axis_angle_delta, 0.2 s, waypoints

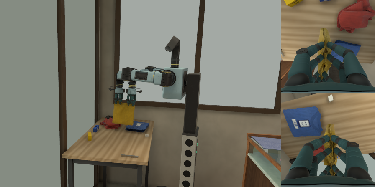R 403 -6 1063, -1 5 -100, -2 100 5, 1, tips 18 -3 131, 19 14 132, -19 22 130, -19 2 129. L 520 2 1064, 0 6 -100, 19 -98 -6, 2, tips 19 4 130, 19 -15 131, -19 -17 130, -19 2 130. Base. Camera -223 1695 1450, 30 -94 -16, -95 -31 4

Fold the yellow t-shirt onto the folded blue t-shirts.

right position: -0.8 -1.3 -0.1; rotation: -0.99 -0.10 0.10 2.7; gripper: 0.0; thumb: 0.0 2.5 -1.7; index: 0.0 -4.0 -2.7; middle: 0.0 -3.5 -1.8; ring: 0.0 3.0 -2.6
left position: -0.9 -1.4 0.0; rotation: -0.96 -0.09 -0.27 2.8; gripper: 0.0; thumb: 0.0 -2.3 -1.5; index: 0.0 3.7 -2.4; middle: 0.0 3.6 -2.1; ring: 0.0 -3.3 -2.7
base: 0.0 0.0 0.0
